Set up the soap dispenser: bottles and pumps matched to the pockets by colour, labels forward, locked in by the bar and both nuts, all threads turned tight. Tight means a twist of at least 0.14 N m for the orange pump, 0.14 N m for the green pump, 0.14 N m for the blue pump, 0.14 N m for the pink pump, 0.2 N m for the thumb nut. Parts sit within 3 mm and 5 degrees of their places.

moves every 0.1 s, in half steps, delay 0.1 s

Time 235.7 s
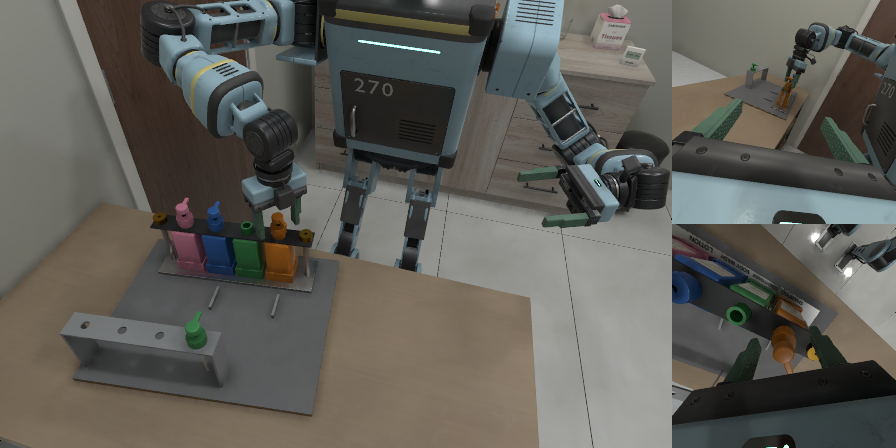C543 R471653404500600499583501556068e419579457 L591629402401507492491491599110e655651478

R500500500500500500460
R500500500500500500460
R500500500500500500460
R500500500500500500472
hold
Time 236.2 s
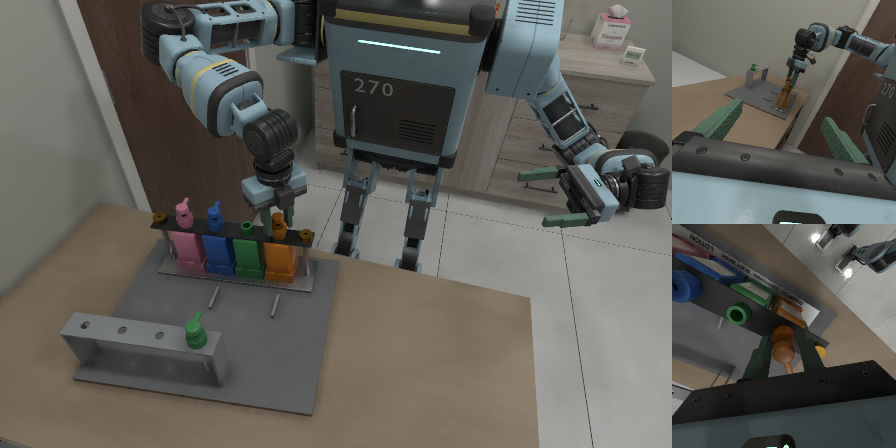C543 R471653404500600499583501556031e419579457 L591629402401507492491491599110e655651478

hold
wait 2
R500500500500528500500
R500500500500558500500e502492499
R500500500500582500500
R500500500500598500500
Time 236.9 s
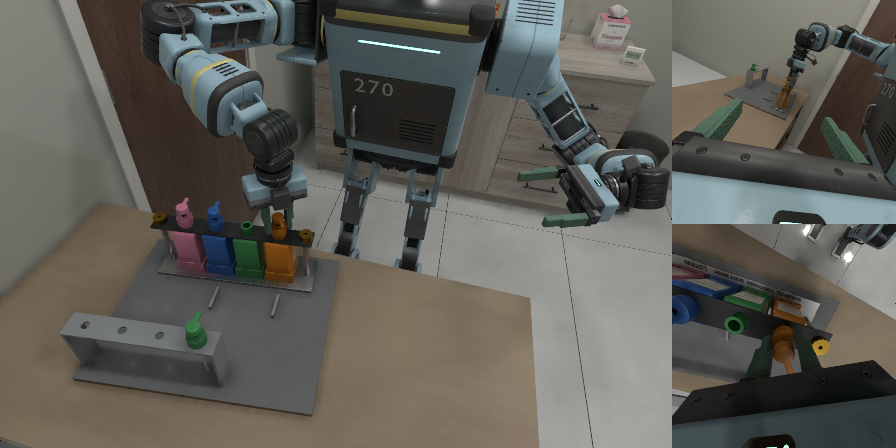C543 R471653404500600499595500530031e419578457 L591629402401507492491491599110e655651478

R500500500498604501500e502492499
R500500500498608501500
R500500500500608500500
R500500500500606500500e502490499
R500500500500606500500
